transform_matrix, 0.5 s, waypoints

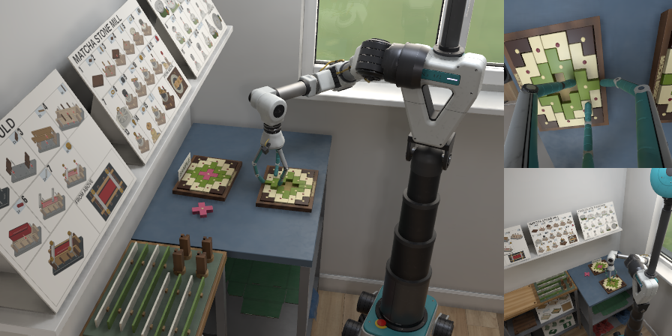R 92 -514 917, -2 2 -100, -37 -93 -1, 56, tips 0 -34 199, 30 17 200, -29 17 199. Base. Camera 1787 285 2198, -74 -39 -55, -46 89 0
matrix: 0.929 -0.370 -0.015 0.092 -0.369 -0.929 0.019 -0.514 -0.021 -0.012 -1.000 0.917; gripper: 0.056; thumb: 0.000 -0.034 0.199; index: 0.030 0.017 0.200; middle: -0.029 0.017 0.199
base: 0.000 0.000 0.000

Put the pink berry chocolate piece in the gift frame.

matrix: 0.917 -0.398 -0.017 0.102 -0.398 -0.917 0.009 -0.519 -0.020 -0.002 -1.000 0.926; gripper: 0.068; thumb: 0.000 -0.041 0.199; index: 0.035 0.021 0.200; middle: -0.035 0.020 0.199
